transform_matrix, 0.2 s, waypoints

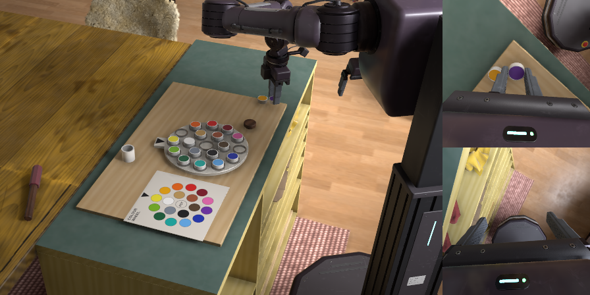R 376 -25 86, 27 1 -96, 1 -100 -1, 110. L 433 227 52, 0 0 -100, -99 -10 0, 29. Base. Camera -1139 719 1100, 78 -16 -61, -19 -98 2
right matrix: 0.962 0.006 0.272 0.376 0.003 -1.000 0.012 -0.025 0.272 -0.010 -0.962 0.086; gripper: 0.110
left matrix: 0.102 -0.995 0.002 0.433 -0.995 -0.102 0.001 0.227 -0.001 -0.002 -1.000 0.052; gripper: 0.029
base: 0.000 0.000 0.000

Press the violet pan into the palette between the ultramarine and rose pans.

right matrix: 0.962 0.006 0.272 0.376 0.004 -1.000 0.011 -0.025 0.273 -0.010 -0.962 0.086
left matrix: 0.153 -0.988 0.002 0.401 -0.988 -0.153 0.002 0.252 -0.002 -0.003 -1.000 0.064; gripper: 0.020
